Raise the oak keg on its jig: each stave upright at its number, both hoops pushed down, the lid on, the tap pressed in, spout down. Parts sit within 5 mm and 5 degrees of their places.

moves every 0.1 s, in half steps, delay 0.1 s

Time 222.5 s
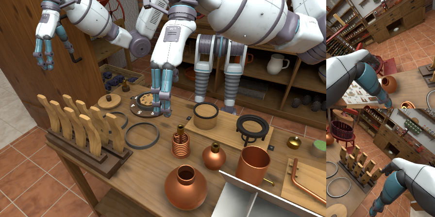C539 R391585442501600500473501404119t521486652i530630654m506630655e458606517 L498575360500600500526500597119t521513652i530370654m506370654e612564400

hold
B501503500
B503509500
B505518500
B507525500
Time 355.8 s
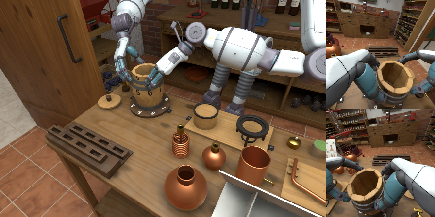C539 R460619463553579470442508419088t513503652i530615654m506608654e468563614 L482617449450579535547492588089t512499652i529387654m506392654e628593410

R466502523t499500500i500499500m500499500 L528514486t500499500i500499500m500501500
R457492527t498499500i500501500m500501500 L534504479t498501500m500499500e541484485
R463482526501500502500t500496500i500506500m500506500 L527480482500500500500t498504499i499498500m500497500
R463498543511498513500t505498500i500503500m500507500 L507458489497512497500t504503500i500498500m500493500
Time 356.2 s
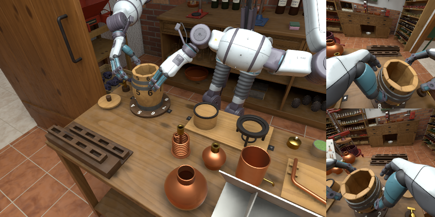C539 R454617468553579470442509419087t514504652i530614654m506608654e467562616 L487618447450579535547491588089t513498652i529386654m506392654e633591408

R460524566521496525500t506499501i500499500 L478442497494524492500t508497501i501504501m499502501
R462552583528492539500 L437430508488536489500t507493501i501508500m499508500e411446452
R468574591534490549500t503500500 L405428521485546486500t504490501i501511500m500512500
R474580591535490551500i500499500 L387434527481552485500t502489500i500510500m500511500
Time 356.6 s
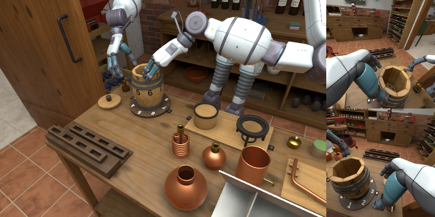C539 R446624482536592485443508418092t520502653i530614654m506614654e467555622 L480605447461584538563494578081t520495653i530392654m506395654e626583401

R477574581532490547500 L383448532478556487500t501489500i500510500m500511500
R484556560525492535500 L381482534476560490500t500489500i500510500m500505500
R491536539517496523500 L381516534473562494500t500490500i500505500m500505500
R498518518 L390554531472562495500t500492500i500505500e384460520
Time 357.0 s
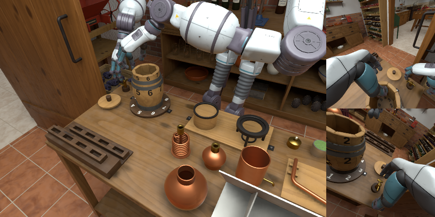C539 R440637498508600505445508417092t521502653i530614654m506614654e469554627 L457598453485593535588497547056t521481653i530404654m506406654e596571396

R499508506503498505500 L398576529474560498500t500497500i500504500m500503500e398470529
R500502500 L412596526477554501500t500498500e413486539
R502500499500500500500 L420602526479550503500t500495500i500504500m500503500e421496549
L428610526478548505500t500500501i500501500m500500501e425502556
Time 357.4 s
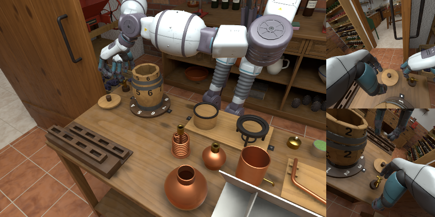C539 R439639499504600508446508416092t521502653i530614654m506614654e469554628 L437614459499598521600500507047t521476653i530409654m506409654e573564402

L429610524478548505500t500497500i500502500m500501500
R500502502 L435606522478544505500t500501500i500499500m500499500
L442598521481540504500
L457574517485530503500
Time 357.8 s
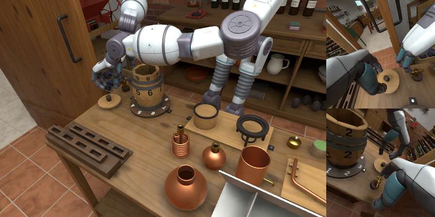C539 R440639499504600508446509417092t521502653i530614654m506614654e470554628 L423635463501600505597500474044t521474653i530410654m506410654e557563415

L475548511491518502500
L491524504495508503500
hold
hold
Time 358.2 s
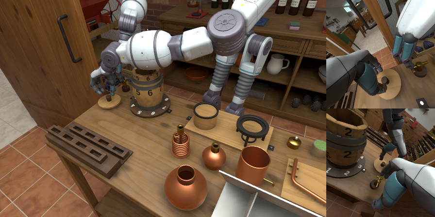C539 R440639499504600508446509417092t521502653i530614654m506614654e469554628 L418643464500600499593499462045t521475653i530409654m506409655e549564424

L500502500
hold
hold
L500502502
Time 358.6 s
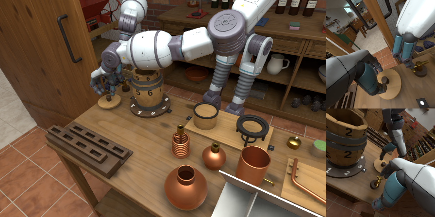C539 R440639499504600508446509417092t521502653i530614654m506614654e470554628 L418643464500600499593500462045t521475653i530409654m506409655e549565424

R500502500
hold
L500502500
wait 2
Ri500501500
Rt500496501i501505501m500503500
Rt500491500i502507501m501508500
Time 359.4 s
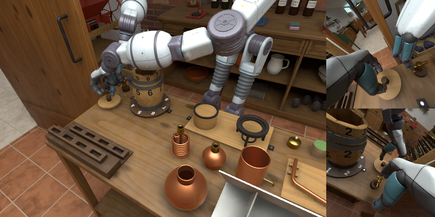C539 R440639499504600508446509417092t521502653i530615654m506614654e470554628 L418643464500600499593500463045t521475653i530409654m506409655e549565425

Rt501487499i503512499m503513500
Rt501489499i503507500m503513500
Ri502507499
hold
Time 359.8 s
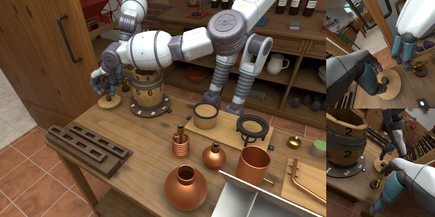C539 R440639499504600508446509417119t522487652i533627654m509628655e470554628 L418643464500600499593500463045t521475653i530409654m506409655e549565425

hold
hold
Rt500507501i500496501m500497500 L500510500t500496500i500503500m500504500
Rt500511501i500493500m500493500 L500520500t500495500i500505500m500505500
Rt499513501i500491500m500490500 L502532500
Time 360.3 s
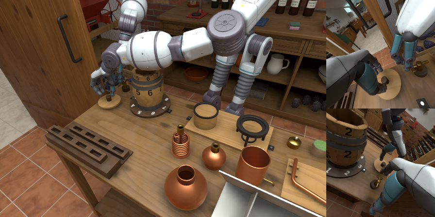C539 R440639499504600508446509417115t522491653i533625655m509628654e470554628 L418644464500600499593500463041t521473653i530411654m506411655e549565425

Rt499511500i500492499m500489500 L500536498t500496500i500502500m500501500
Rt500510500i500492499m500490500 L500534498t500499500m500501500
Rt500510500i500491500m500490500 L500524500t500497500i500502500m500502500
Ri500490500m500489500 L500514502t500493498i500505499m500504499
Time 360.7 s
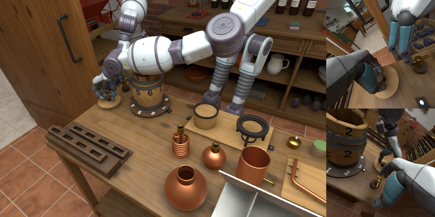C539 R440639499504600508446509417088t522506653i533613654m509615654e470555628 L418651464500600500593500463034t521469653i530414654m506414654e549568428

Rt500505500i500494500m500489500 Lt500497500i500502500m500503500e496496499
Rt500503500i500495500m500495500 Lt500497500i500504500m500505500
Rt500499500i500499500m501500500 Lt500503501
Rt500504500i500497500m500499500 Lt500503500i500504500m500505500
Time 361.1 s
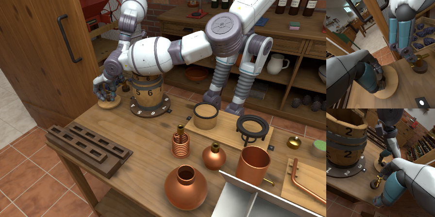C539 R440639499504600508446509417072t521512653i533605655m509604654e470555628 L418652464500600499593500463026t521465653i530419654m506419654e548568428

Rt500501500i500499500 Li500504500m500505500
Rt500501500i500499500 Li500504500m500505500
Rt500506500i500496500m500496500 Li500504500m500505500
Rt500502500i500499500m500499500 Li500504500m500505500
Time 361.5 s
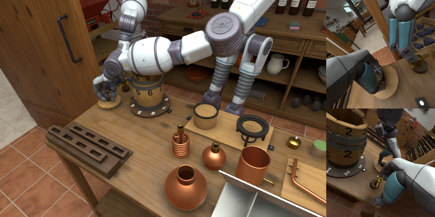C539 R440639499504600508446509417070t522513653i533603655m509603655e469555628 L418652464500600499593500463023t521467653i530423655m506425654e548568428

Rt500499500 Li500499500m500505500
Lm500505500
Lt500499500i500501500m500501500
Lt501493499i500505499m500501499
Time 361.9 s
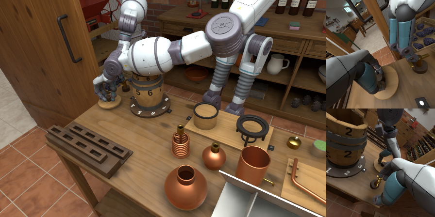C539 R440639499504600508446509417068t521514653i533602655m509602655e470555628 L418652464500600500593500463021t521468653i530423654m506430655e548568428

Lt501488498i500508498m500502498
Lt501486497i500509497m500504498
L500498500
L500486500t501489498m501504499
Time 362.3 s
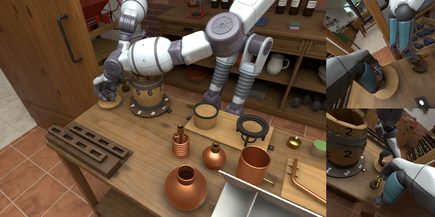C539 R440639499504600508446509417068t521514653i533602655m509602655e470555628 L418652464500600500593500463016t522465653i530425654m505431654e548568428

L500468500t500491498i500507498
L502434500500496500500i500508498
L504406501500488500500i499507498
L508386502500474500500t501489497i499508498m500504498
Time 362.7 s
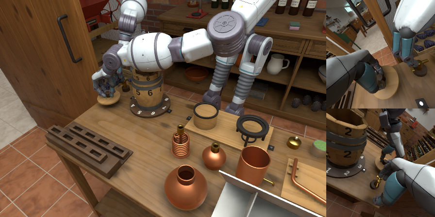C539 R439639499504600507446509417068t521514653i533602655m509602655e469554628 L418643464500600499593500464016t521465653i530426654m506431655e549566425

L513380505500464498500t501488497i499509497e513462454
L519378505500456498500t501486497i500510497m500505498e512464458
L528380505500452500500e515470464
L553392500500448500500m500504498e527484465
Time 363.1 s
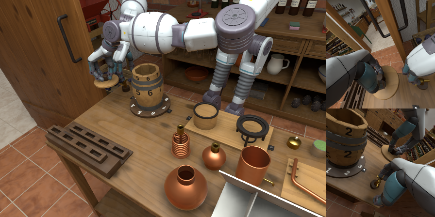C539 R440639499504600507446509417068t521514653i533602655m509602655e469555628 L422618465500600499600500491016t521465653i530426655m506431654e552558415

L580410492500444498500e538494462
L602436485500444498500e546506462
L614456480500446498500e551514465
L621474477499448498500e557520468
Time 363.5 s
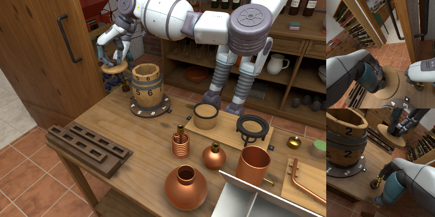C539 R440639499505600508446509417068t521514653i533602655m509602655e470555628 L439601463499600500596501530016t521464653i530426655m506431654e560557407

L621486477499450496500e555522474
L616496480499456496500e554524480
L604500479499462496500e549522485
L575502485499474496500e535516490
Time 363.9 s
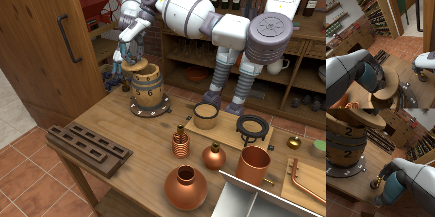C539 R440639499504600507446509417068t521514653i533602655m509602655e469555628 L463598459498600500580502560016t521464653i530426655m506431654e572562401

L547504491499484496500e517510496
L523504497499492496500e506504499
L508504500
hold
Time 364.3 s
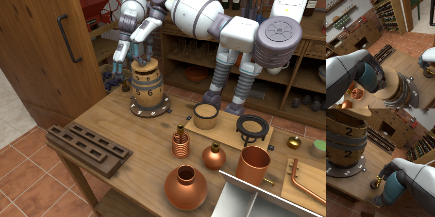C539 R440639499504600508446509417068t521514653i533602655m509602655e470555628 L472598457499600500573501568016t521464653i530426655m506431654e578565400

hold
hold
hold
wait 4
L502498499
